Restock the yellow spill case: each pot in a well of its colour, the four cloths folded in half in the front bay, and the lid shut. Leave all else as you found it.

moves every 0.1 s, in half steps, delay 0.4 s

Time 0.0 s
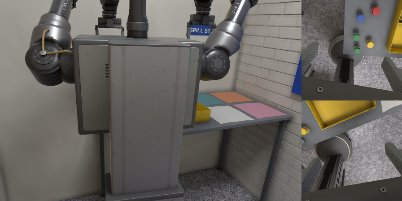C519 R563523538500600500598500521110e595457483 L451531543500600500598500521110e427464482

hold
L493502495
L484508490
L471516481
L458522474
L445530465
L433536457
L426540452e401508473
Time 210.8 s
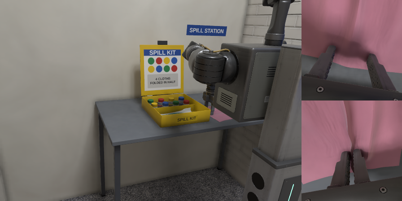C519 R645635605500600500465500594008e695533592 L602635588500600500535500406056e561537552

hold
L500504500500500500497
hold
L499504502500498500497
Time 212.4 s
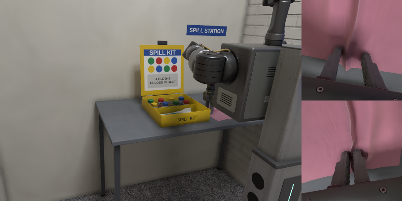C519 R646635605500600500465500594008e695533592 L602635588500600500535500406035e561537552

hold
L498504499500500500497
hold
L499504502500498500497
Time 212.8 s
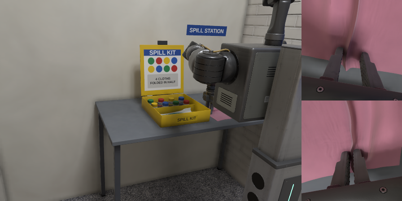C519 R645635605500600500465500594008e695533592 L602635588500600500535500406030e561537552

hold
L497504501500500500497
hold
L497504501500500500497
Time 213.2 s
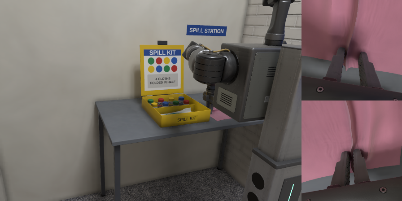C519 R646635605500600500465500594008e695533592 L602635588500600500535500406025e561537552

hold
L500504500500500500497
hold
L499504502500500500497
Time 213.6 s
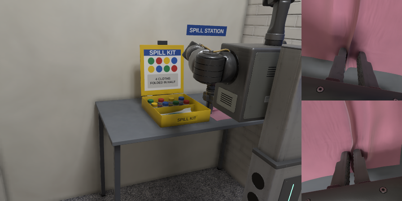C519 R646635605500600500465500594008e695533592 L602635588500600500535500406020e561537552

hold
L498504499500500500497
hold
L500504500500500500497
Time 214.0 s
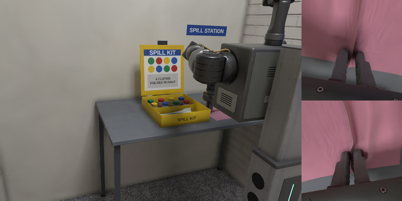C519 R645635605500600500465500594008e695533592 L602635588500600500535500406015e561537552

hold
hold
hold
hold
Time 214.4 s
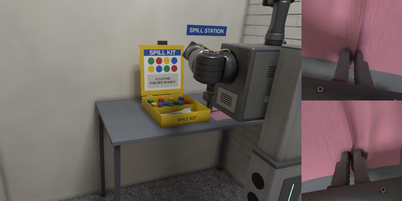C519 R646635605500600500465500594008e695533592 L602635588500600500535501406010e561537552

L501504498498500499497
hold
L501504498
hold
hold
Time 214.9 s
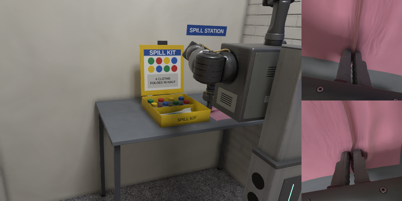C519 R645635605500600500465500594008e695533592 L601635588500600501535501406003e561537552

R502490501 L501490498500500500505
R502474501 L501476498
R500454500 L500456500
R501442498 L501442498
R500436500e509454493 L498434499
R500434500e510452491 L498434499
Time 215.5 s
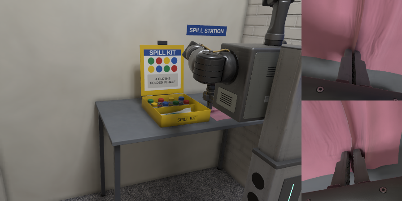C519 R646634605500600500465500594008e695533591 L602634588500600500535500406003e561536552

R500434500e508454490 L500436500e495450492
R501434498e510456489 L500434500e496448492
R501434498e509458488 L501434498e496454492
R500434500e509458488 L501434498e498452489
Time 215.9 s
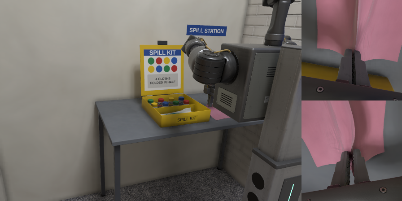C519 R646622605500600500465500594008e697525590 L602622588500600500535500406003e559529552

R500436500e507460488 L500436500
R500434500e507458486 L500434500
R500434500e505458485 L500434500
R500434500e502450482 L500436500
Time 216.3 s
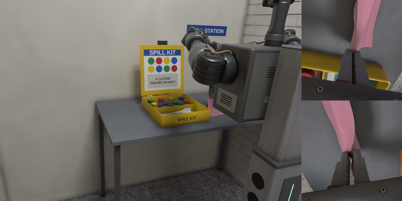C519 R646608605500600500465500594008e699516588 L602608588500600500535500406003e558519550

R500436500e500442477 L498436499
R501440498e499450478 L500440500e507452479
R501450498e500466483 L500448500e509456482
R500462500e500478489 L500462500e505470487
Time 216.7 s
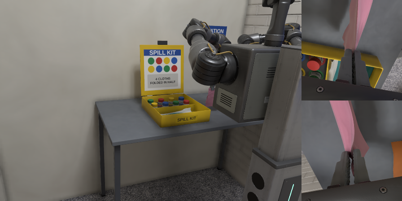C519 R646594605500600500465500594008e700507585 L602595588500600500535500406003e558509547

R499480502e500488494 L500482500e500486494
hold
hold
hold
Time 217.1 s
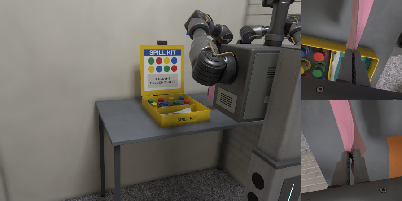C519 R646583605500600500465500594008e700497581 L602583588500600500535500406003e559500544

hold
hold
hold
hold
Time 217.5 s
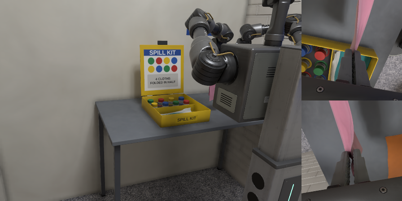C519 R646581605500600500465500594008e700496580 L602581588500600500535500406003e560498543

hold
hold
hold
hold
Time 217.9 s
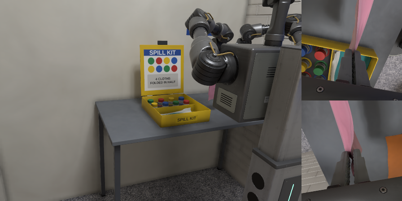C519 R646581605500600500465500594008e700496580 L602581588500600500535500406003e560498543

hold
hold
hold
hold
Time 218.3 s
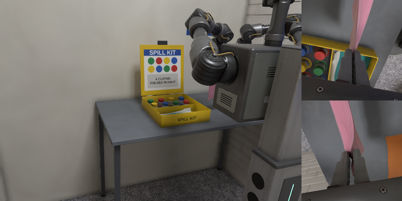C519 R646581605500600500465500594008e700496580 L602581588500600500535500406003e560498543

hold
hold
hold
hold
